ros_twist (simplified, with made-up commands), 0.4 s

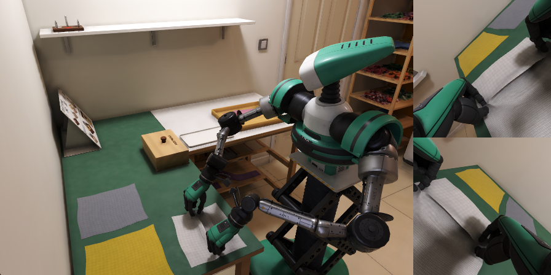R 556 -81 15, 0 0 -100, 99 13 0, 3, tips 15 34 125, 16 60 126, 6 44 74, -10 40 66, -21 39 60. L 560 120 15, 0 1 -100, -99 12 0, 0, tips 16 -40 124, 16 -53 125, 6 -44 68, -10 -41 60, -21 -40 55. Base. Camera 875 731 815, -36 -81 -47, -91 41 0

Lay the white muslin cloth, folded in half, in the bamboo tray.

right_twist: {linear: {x: 0.000, y: 0.000, z: 0.000}, angular: {x: 0.00, y: 0.00, z: 0.00}}
right_gripper: {position: 0.005}
right_thumb: {thumb_x: -0.001, thumb_y: 0.004, thumb_z: 0.002}
right_index: {index_x: 0.000, index_y: -0.004, index_z: -0.002}
right_middle: {middle_x: 0.000, middle_y: 0.000, middle_z: 0.000}
right_ring: {ring_x: 0.000, ring_y: 0.000, ring_z: 0.000}
right_little: {little_x: 0.000, little_y: 0.000, little_z: 0.000}
left_twist: {linear: {x: 0.002, y: 0.001, z: 0.017}, angular: {x: 0.00, y: 0.00, z: 0.00}}
left_gripper: {position: 0.000}
left_thumb: {thumb_x: 0.000, thumb_y: -0.003, thumb_z: 0.000}
left_index: {index_x: 0.000, index_y: 0.000, index_z: 0.000}
left_middle: {middle_x: 0.000, middle_y: 0.000, middle_z: -0.009}
left_ring: {ring_x: 0.000, ring_y: -0.002, ring_z: -0.004}
left_little: {little_x: -0.001, little_y: 0.000, little_z: -0.006}
cmd_vel: {linear: {x: 0.000, y: 0.000}, angular: {z: 0.000}}
